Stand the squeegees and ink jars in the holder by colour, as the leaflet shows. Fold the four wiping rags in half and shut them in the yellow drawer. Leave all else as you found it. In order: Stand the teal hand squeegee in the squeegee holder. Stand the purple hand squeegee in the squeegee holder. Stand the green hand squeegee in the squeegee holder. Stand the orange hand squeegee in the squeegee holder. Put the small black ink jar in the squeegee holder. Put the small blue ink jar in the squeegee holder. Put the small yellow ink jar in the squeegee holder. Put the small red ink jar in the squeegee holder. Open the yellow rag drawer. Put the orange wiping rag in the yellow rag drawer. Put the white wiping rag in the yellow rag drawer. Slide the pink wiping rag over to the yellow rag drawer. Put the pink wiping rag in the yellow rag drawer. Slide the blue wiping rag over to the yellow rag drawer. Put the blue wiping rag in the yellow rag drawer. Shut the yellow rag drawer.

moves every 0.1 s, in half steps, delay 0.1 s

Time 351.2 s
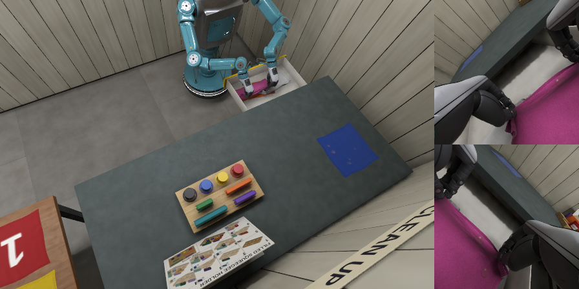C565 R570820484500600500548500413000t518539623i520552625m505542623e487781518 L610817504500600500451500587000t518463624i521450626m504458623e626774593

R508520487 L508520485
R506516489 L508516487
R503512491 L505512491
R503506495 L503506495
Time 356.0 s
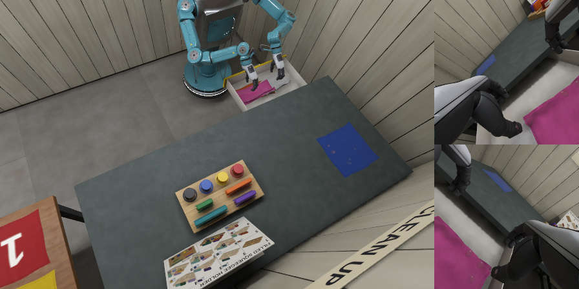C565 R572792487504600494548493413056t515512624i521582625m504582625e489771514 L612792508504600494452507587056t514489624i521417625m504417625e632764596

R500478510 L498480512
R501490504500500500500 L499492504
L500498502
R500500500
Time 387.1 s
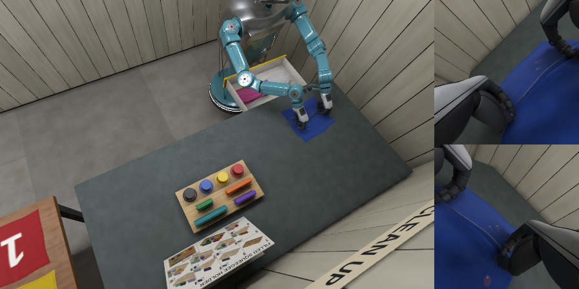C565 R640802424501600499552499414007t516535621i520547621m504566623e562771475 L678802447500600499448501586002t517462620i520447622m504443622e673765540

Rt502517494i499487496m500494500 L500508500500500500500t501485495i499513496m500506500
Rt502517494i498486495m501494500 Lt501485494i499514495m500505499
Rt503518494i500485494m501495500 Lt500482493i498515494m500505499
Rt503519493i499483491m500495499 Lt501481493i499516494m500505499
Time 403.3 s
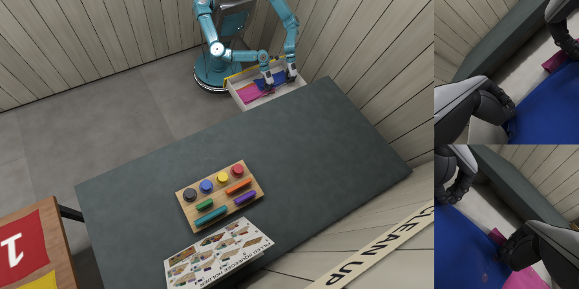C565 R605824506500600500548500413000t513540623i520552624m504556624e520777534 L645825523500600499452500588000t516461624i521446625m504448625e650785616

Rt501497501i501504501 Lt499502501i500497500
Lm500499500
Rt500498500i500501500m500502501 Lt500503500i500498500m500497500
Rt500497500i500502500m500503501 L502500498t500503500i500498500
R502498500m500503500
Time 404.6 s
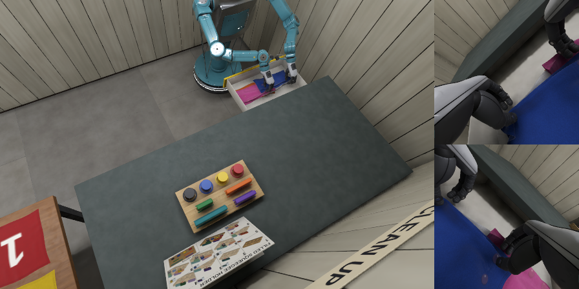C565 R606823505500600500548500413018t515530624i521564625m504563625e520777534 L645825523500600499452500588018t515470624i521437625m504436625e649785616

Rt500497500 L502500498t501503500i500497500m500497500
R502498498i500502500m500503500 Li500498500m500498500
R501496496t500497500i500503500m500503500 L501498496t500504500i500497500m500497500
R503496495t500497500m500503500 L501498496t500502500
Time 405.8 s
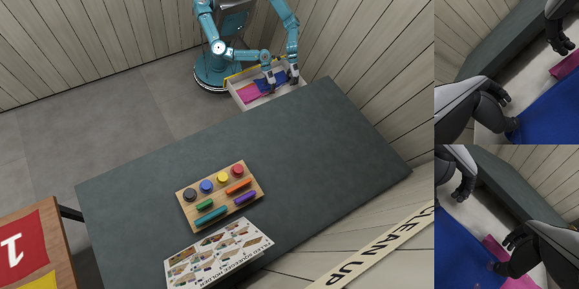C565 R607819503500600500548500413039t515520624i521574625m504574625e522774534 L647822520500600500452500588037t515479624i521427625m504427626e649783613

R497468505t500496500i500503500m500503500 L499470504t500505500i500495500m500495500
R491464508m500502500 L497468507t500502500i500499500m500498500
R483460509498500500500 L494462511t500505500i500496500m500496500e514482502
R473456510498500498500 L491456518t500502500i500499500m500499500
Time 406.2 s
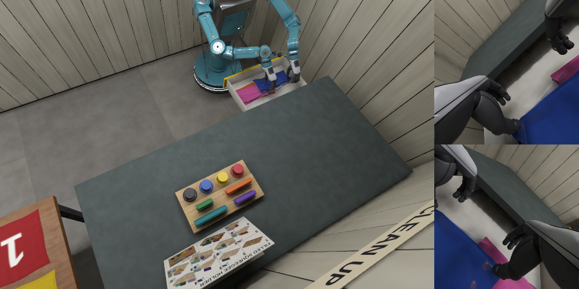C565 R606812504500600500548499413046t515516624i522577625m504577625e521772532 L646815521500600499452501588045t515483624i521423625m504423626e650781613

R465450512495500497500 L490450524498500498500t500504500i500496500m500497500
R458444513493500497500 L486442529t500502500i500498500
R452442516493500497500e454480481 L485436535498500498500t500503500i500497500m500497500
R450442516493500497500e454478481 L484434537495500497500
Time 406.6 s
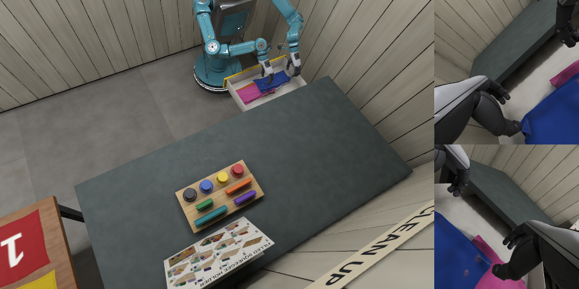C565 R598801506503600495548495413047t515516624i522577625m504578625e514770529 L644804526501600498452503587051t515486624i521420625m504420626e654778615

R448442517493500497500 L484434537495500497500t501503500i500497500m500497500
R450444514493500497500 L485436535497500496500
R455448511494500499500 L487440533498500498500
R463456512496500499500 L488452528498500498500t500501500
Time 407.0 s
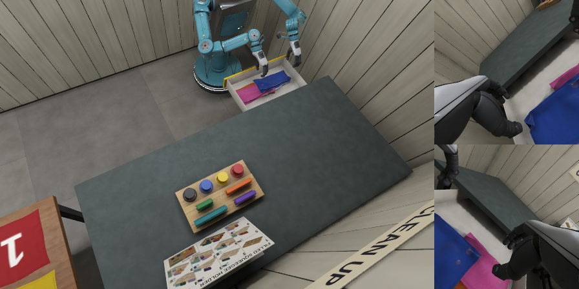C565 R587788509506599490548488413047t515516624i522577625m504578625e504766525 L641789534504600494452507587057t515489624i521417625m504417626e657774617

R475472508498500498500 L491466520
R485484505 L494480511
R494492501 L499492504500500500500
L500498500
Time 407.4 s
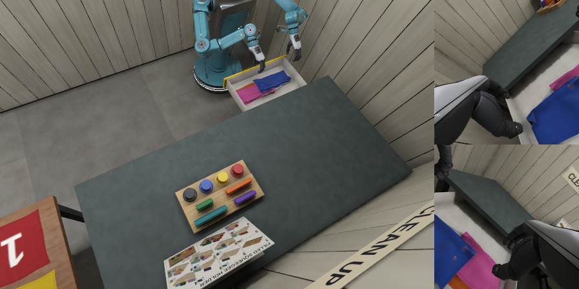C565 R582783511507599488548486413047t515516624i522577625m504578625e499764524 L639783538504600493452508587057t515489624i521417625m504417626e659772618

hold
hold
hold
R499504504t500503500i500498500m500497500
R496508511t500508500i500493500m500492500
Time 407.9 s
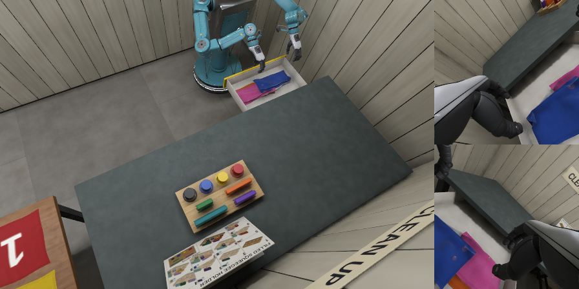C565 R582783511507599488548486413047t515516624i522577625m504578625e499763524 L639783538504600493452508587057t515489624i521417625m504417626e659771618

R491516520t500501500i500498500m500499500
R488522528502502502500t500505500i499498500m500499500
R486528537t500501500i500499500m500498500
R484532541502502502500t500504500i500496500m500495500e494514503
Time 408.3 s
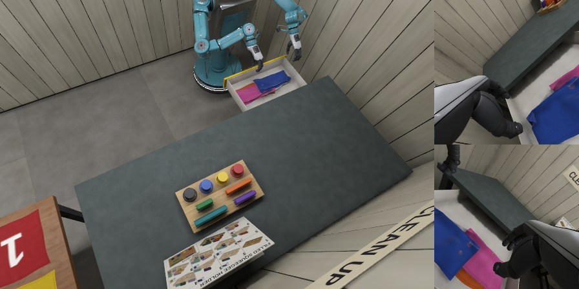C565 R580786516506599489547487413038t515521624i521574625m504574625e499765525 L639783538504600493452508587057t515489624i521417625m504417626e659771618

R483534543502502502500t500504500m500495500
R481534544502502502500i500496500m500495500
R481534544502502502500t500504500i500496500m500495500
R479536544t500503500i500496500m500495500
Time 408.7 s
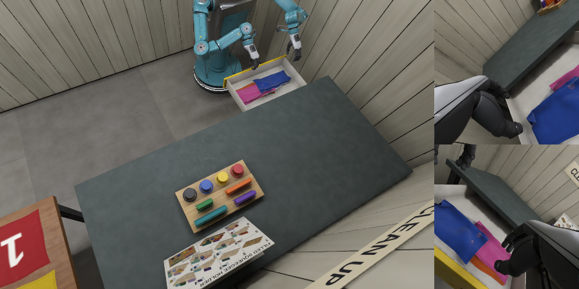C565 R576794525505599490546489412029t515525624i521569625m504568625e497769526 L639783538504600493452508587057t515489624i521417625m504417626e659772618

R478536540498504500500t500504500i500496500m500495500
R474536539494504499500t500504500i500496500m500495500
R469538535489504496500t500504500i500496500m500495500
R467538532487504494500t500504500i500496500m500495500
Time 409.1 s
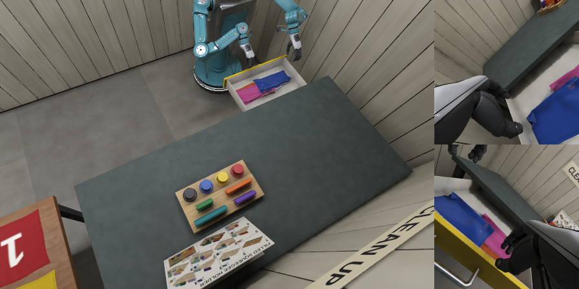C565 R571801534506599487544486411019t515529624i521564625m504562625e496775528 L639783538504600493452508587057t515489624i521417625m504417626e659772618

R468536528485502492500t500504500i500496500m500495500
R473534523482500491500t500504500i500496500m500495500e471518511
R476534514482496491500t499504500i500496500m500495500e467512509
R479530506482494491500t499504500i500496500m500495500
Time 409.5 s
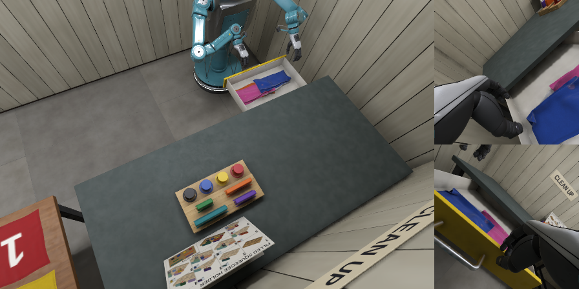C565 R565809539512596475542472413009t516534624i521559625m504556625e490781531 L639783538504600493452508587057t515489624i521417625m504417626e659771618

R480528499480492489500t500504500i500496500m500495500
R481526497478490489500t500504500i500496500
R483528497478490489500t500504500i500495500
R483528497480490487500t500504500i500495500
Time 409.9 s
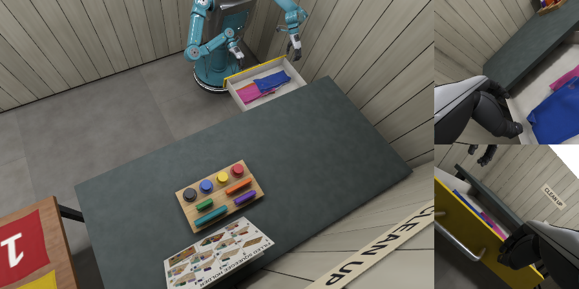C565 R561814539521590462544457422000t515538624i521555625m504551626e481783533 L639783538504600493452508587057t515489624i521417625m504417626e659771618

R485526496480492487500i500497500
R487524494478492487500t500504499i499497499m500499499e469502511
R491524493478492487500t501509497i499494498m500497499
R493524495479494485500t501513495i499492497m500496498
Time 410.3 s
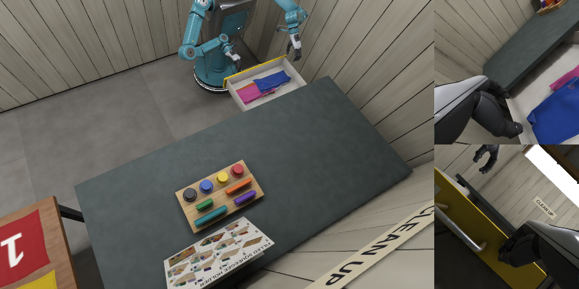C565 R559820537532581450544441433000t515541624i521552625m504550625e473784536 L639783538504600493452508587057t515489624i521417625m504417626e659771618

R493524495479494485500t501505498i500497498m500499499
R493520495479494485500t501502499i500498499
R495518497482494487500
R497516496484496488500
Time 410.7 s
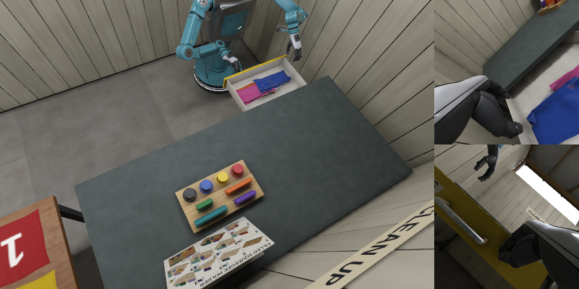C565 R558824536543568441540427445000t515542624i521552625m504549625e469787539 L639783538504600493452508587057t515489624i521417625m504417626e659771618

R498512498489498492500
R498506498
R500504498498498498500
hold
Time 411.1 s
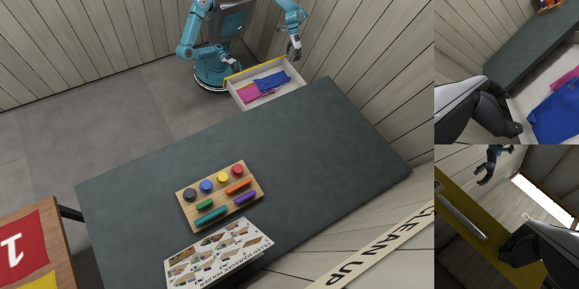C565 R557826535547562437537421451000t515541624i521552625m504549624e469789540 L639783538504600493452508587057t515489624i521417625m504417626e659771618

R500500500
hold
hold
R502500498e507498495
R503500495
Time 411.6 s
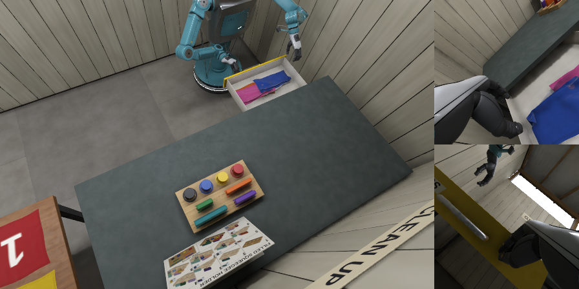C565 R557826535548561437537421451000t515541624i521552625m504549624e468788540 L639783538504600493452508587057t515489624i521417625m504417626e659771618

R503500493
R503500493498502498500
R503500493
R503500495
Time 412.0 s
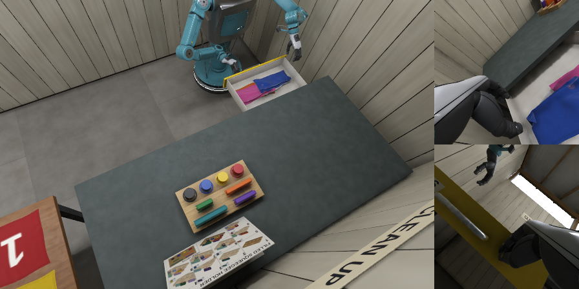C565 R558826534547561436537421452000t515541624i521552625m504549624e469788540 L639783538504600493452508587057t515489624i521417625m504417626e659771618

R503498495
R503498493
R503500493498500498500
R503500493
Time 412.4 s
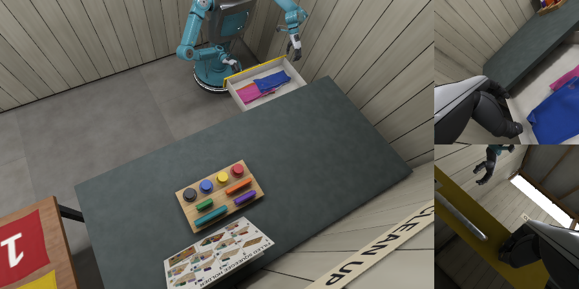C565 R559825533547560436536420452000t515541624i521552625m504549624e470788539 L639783538504600493452508587057t515489624i521417625m504417626e659771618

R503500495
R503500495
R505500493500500498500
R500500500500500500500m500501501
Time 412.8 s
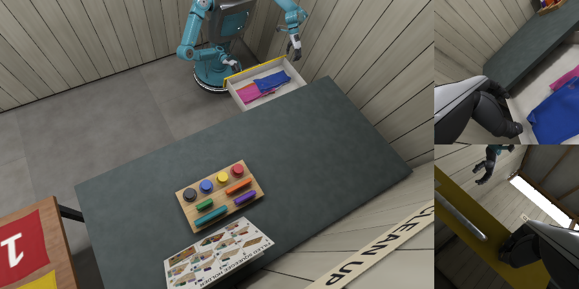C565 R559825532548559435536419453000t515541624i521552625m504548624e470788539 L639783538504600493452508587057t515489624i521417625m504417626e659771618

hold
R500502500500500500500
hold
hold
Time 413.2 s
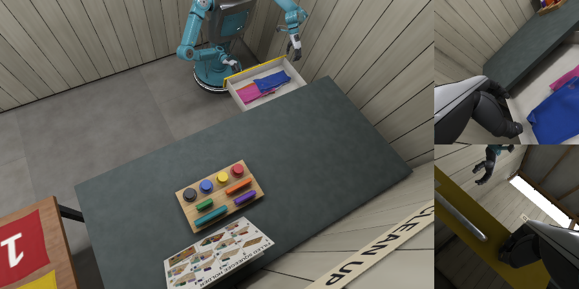C565 R559825532548559435535419453000t515541624i521551625m504549624e470788540 L639783538504600493452508587057t515489624i521417625m504417626e659771618

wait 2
R501500496498500500500
R503502493498500498500
R504502489
R508502487500498498500
